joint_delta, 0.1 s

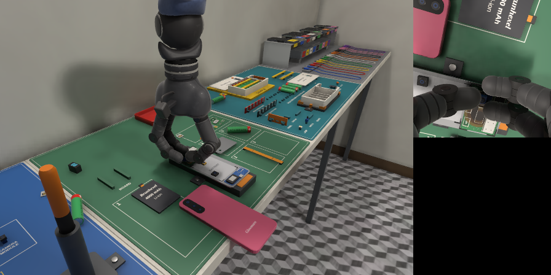R joints 122 14 -110 104 -71 26 142, 693 66 33, 0 -1 -100, 78 62 0, 1, tips 0 -13 159, 15 9 159, -15 12 161. Torso joints 461. Base. Camera 246 230 349, 79 -38 -49, -43 -90 1

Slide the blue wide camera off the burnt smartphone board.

R503514506534503494531499t500502499i500500500m500496498 T501 B500500500
